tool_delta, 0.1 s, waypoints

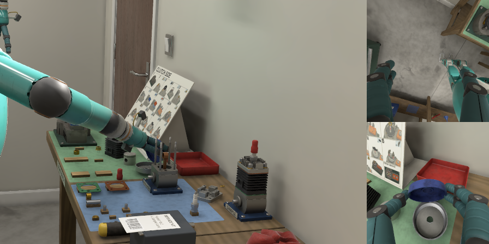R -62 475 1658, 57 50 65, 75 -1 -66, 68, tips 0 -44 146, 12 41 146, -12 41 147. L -700 241 2163, 0 100 0, 63 0 -77, 126, tips 0 75 145, 12 -74 147, -12 -74 147. Base. Camera 544, 1 22 97, 100 -6 0

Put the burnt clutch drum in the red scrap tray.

R513500492500499500486t500524496i500479497m500482497 L500500500 B500500500
